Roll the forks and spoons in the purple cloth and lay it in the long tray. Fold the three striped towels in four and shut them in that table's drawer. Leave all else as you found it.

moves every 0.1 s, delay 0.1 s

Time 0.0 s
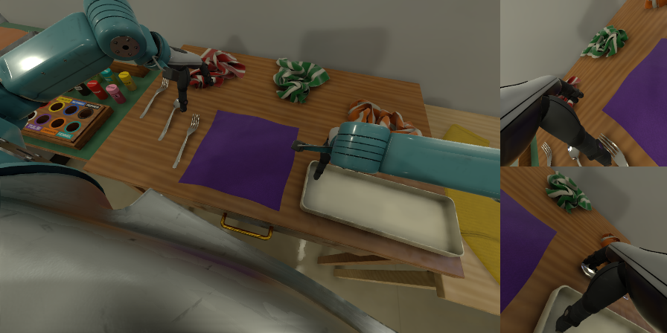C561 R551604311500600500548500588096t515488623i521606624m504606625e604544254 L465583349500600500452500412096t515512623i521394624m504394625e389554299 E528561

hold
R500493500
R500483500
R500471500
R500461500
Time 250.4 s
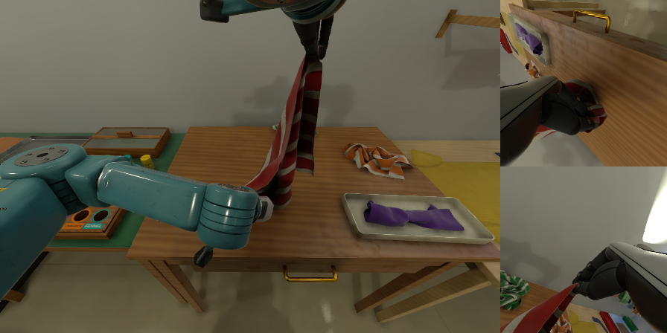C542 R529515334530582548538443573000t515541625i521548625m506546625e575483271 L495590316460555574413453488000t513462625i522452625m504454625e425550296 E500542

R510508494496493501500 L475487497493512507500
R510508494496493502500 L476487498493513507500
R509508494496494502500 L477486499494513507500
R509509494497494501500 L478485500494513508500
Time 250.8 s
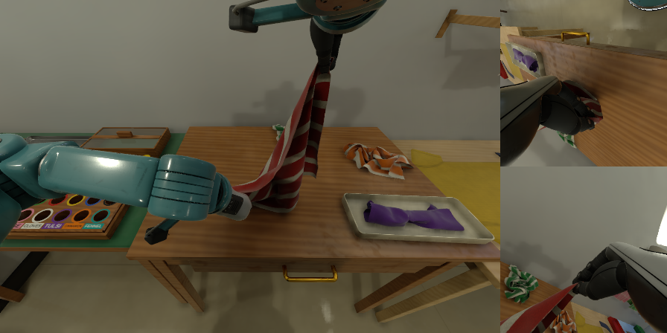C542 R533518331524585547531448579000t515541625i521548625m506547625e585485270 L485585314469558575417444509000t513462625i522452625m504454625e411544292 E500542

R508509494497493501500 L479483501494513508500
R509509494496493501500 L479482501493513507500
R509508495496493501500 L479481501493512507500
R508508495496493501500 L479479502494512507500
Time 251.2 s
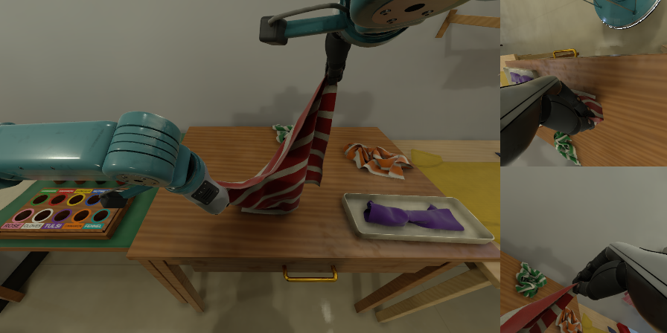C542 R537522328518588545524452584000t515541625i521548625m507547625e593489268 L476578314477562575428438530000t513462625i521452625m504454625e401538287 E500542

R508509495497493501500 L481478503494513508500
R508509495497493501500 L482478503493513508500
R508509495496493501500 L483477503493513507500
R507510495496493502500 L484477503494513507500e496486495
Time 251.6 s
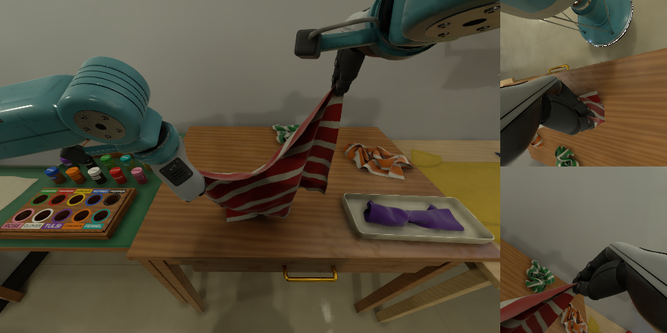C542 R540526326512590542516456589000t515541625i521548625m507547625e602493266 L468569315484567572442434548000t513462625i521452625m504454625e396532283 E500542

R506510495497494502500 L486476504494513507500e501485498
R506509495497494501500 L489476504494513508500e504484500
R506509496497493501500 L491475504494513508500e508486503
R506509496496493501500 L491474505494513508500e508487503
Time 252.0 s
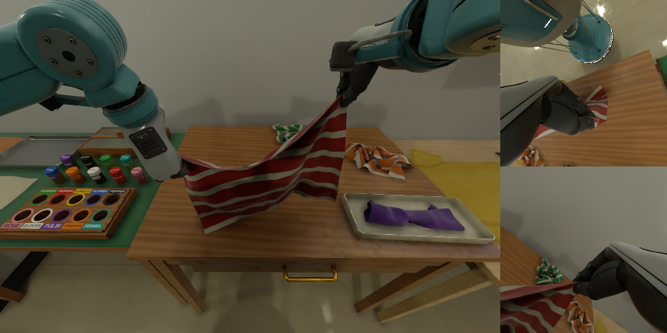C542 R542530324507592539508461592000t515541625i521548625m507547625e609497264 L462559316491572568459435564000t513461625i521452625m504454625e396526282 E500542

R506510496496493501500 L492474506494513507500e511486504
R505510496497493501500 L493473506494513507500
R505511496497493502500 L494473506494513508500e513473499
R505510497497493502500 L495473507494512507500e514466496
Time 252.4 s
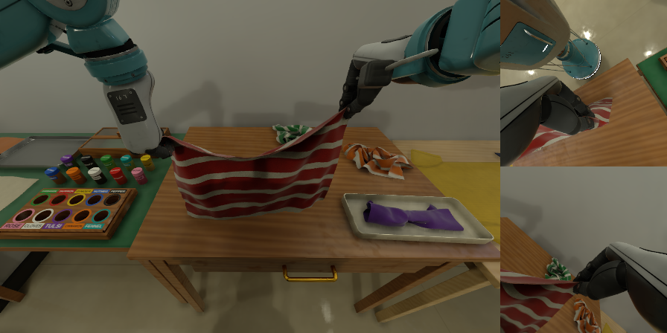C542 R545535322502594535499465594000t514541625i521548625m507547625e615503261 L459548319496578563480438576000t513461625i521453625m504454625e400521283 E500542

R504507498497495501500 L497477506495509505500e512473496
R502504498498496500500 L498484503497507504500e510484499
R500503499 Le504493499
L500498501
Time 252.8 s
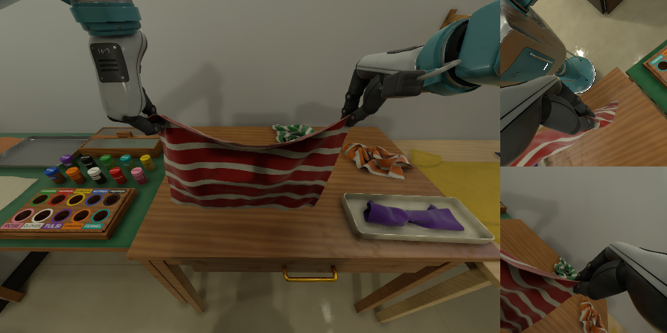C542 R546538321498595531492469595000t514541625i521548625m507548625e619506259 L457539320498582557496443582000t513461625i521453625m504454625e405510282 E500542

hold
L500500500
hold
hold
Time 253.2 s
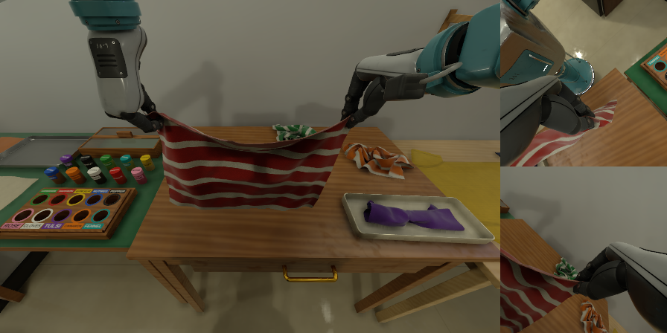C542 R546538321498595531492469595000t514541625i521548625m507548625e619507259 L457538321498582557497443582000t513461625i521453625m504454625e405509282 E500542

hold
L500501501
hold
hold
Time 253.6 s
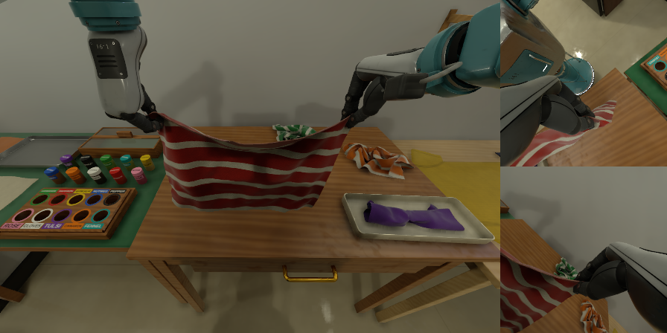C542 R546538321498595531492469595000t514541625i521548625m507548625e619507259 L457538321498582557497443582000t513461625i521453625m504454625e405509282 E500542

hold
hold
hold
hold
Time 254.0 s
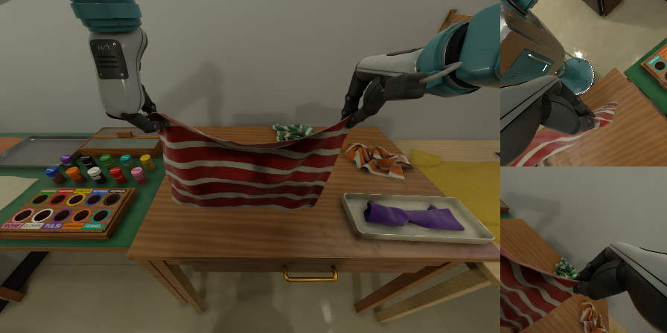C542 R546538321498595531492469595000t514541625i521548625m507548625e619507259 L457538321498582557497443582000t513461625i521453625m504454625e405509282 E500542

hold
hold
hold
hold
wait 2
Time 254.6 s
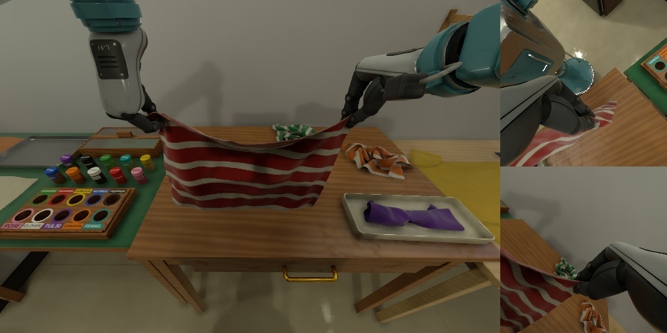C542 R546538321498595531492469595000t514541625i521548625m507548625e619507259 L457538321498582557497443582000t513461625i521453625m504454625e405509282 E500542

hold
hold
hold
R501500496498500500500 L499500496
R501500491495499500500 L498500491e494496494
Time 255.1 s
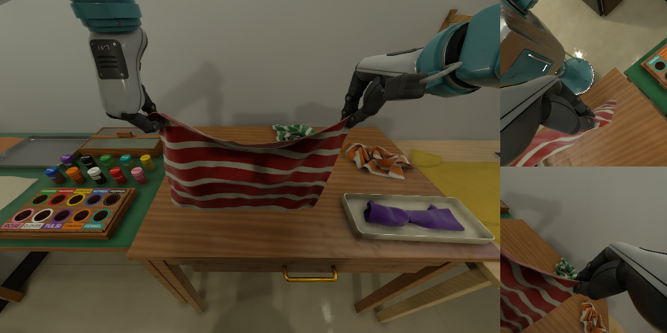C542 R546538320498595530492469595000t514541625i521548625m507548625e619507259 L457538321498582557497443582000t513461625i521453625m504454625e405509282 E500542

R502500486493498499500 L496500485e491491489
R502500483491498499500 L495500480e489487485
R502500481490498499500 L496500479e489490486
R502500481490498499500 L497501479e490493488
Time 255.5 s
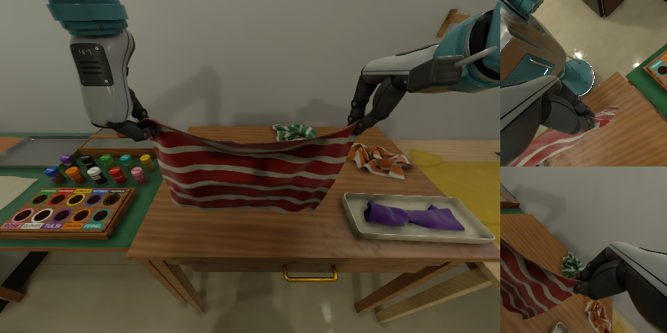C542 R547538314498598520489480597000t514541625i521548625m507548625e620506257 L456538314498582558497442582000t513461625i521453625m504454625e401506278 E500542

R502502481489498498500 L497502480
R501502482489498498500 L498502480
R500503481490498498500 L499502480499500500500
R500503481491497499500 L499503480
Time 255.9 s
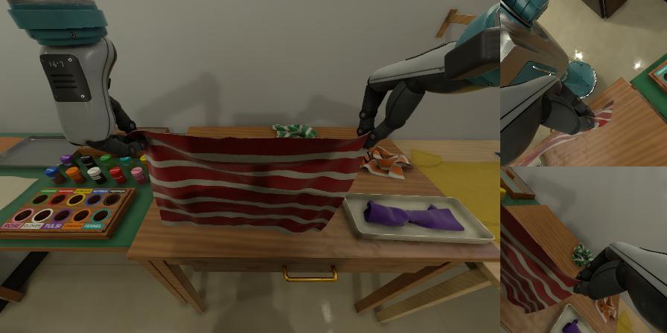C542 R547539305500600505486495599000t514542625i521548625m507548626e620505256 L455539305498582558497442582000t513461625i521453625m504454625e397504273 E500542

R500505481491497499500 L500506480498500500500
R500508481490497498500 L500508479
R500510482490497498500 L500510481498500500500
R499511484491497499500 L500511483498501500500e494501495
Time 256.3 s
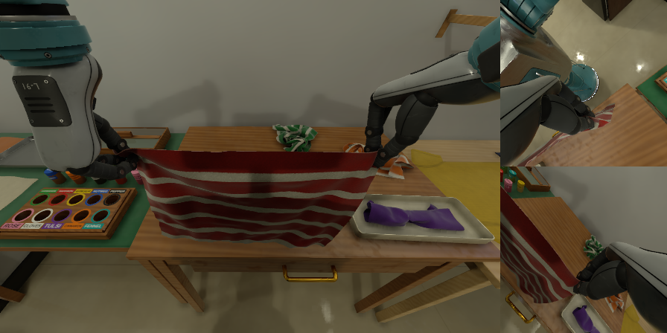C542 R547542297502600492482508598000t514542624i521548625m507548626e620505255 L455542297498583556497444583000t513461625i521453625m504454625e395505271 E500542

R500513487493498499500 L500512486498501500500
R500515489494499499500 L500514489
R500517492495499499500 L500517491
R500519494m498488493 L500519493
